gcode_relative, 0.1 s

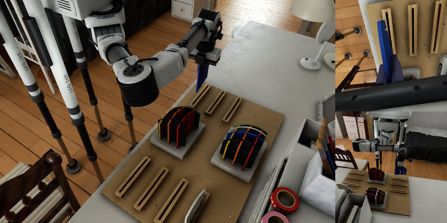R 554 147 156, 0 0 -100, 100 5 0, 4. Base. Camera 828 -584 773, -34 59 -73, 86 51 1

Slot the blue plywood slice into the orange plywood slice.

G91 G1 X0.7 Y-6.1 Z20.9 A-0.1 B0.2 C6.6 S0.1
